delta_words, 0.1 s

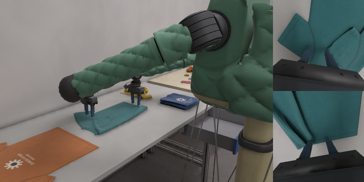R -3 637 1710, 0 100 0, -77 0 64, 44. L -293 636 1504, 0 100 0, 77 0 -64, 44. Base. Camera 1473, 0 31 95, 100 0 0

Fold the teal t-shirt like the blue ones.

R left 28 up 19 away 23 tipaway 0 L left 31 up 19 away 21 tipaway 0 B500500500
